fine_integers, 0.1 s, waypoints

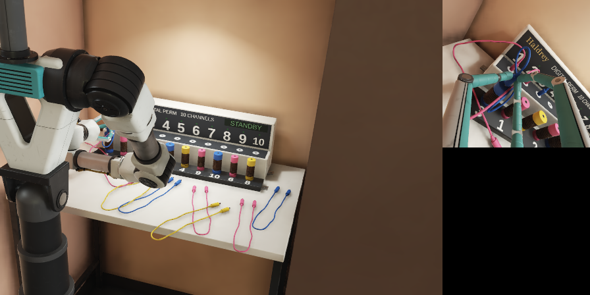R 645 129 131, 97 -1 -25, 5 -97 23, 4, tips 0 -14 197, 4 5 196, -4 5 197. Base. Camera -886 -646 864, 88 19 -43, 25 -97 8
64478,12871,13102,23484,2744,18220,434,0,-1363,19695,356,491,19599,-368,476,19741,0,0,0

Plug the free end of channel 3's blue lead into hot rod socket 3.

64458,12495,11302,23597,2785,18005,5650,0,2112,18112,-3534,-2004,16957,3614,-2321,16895,6,-9,0
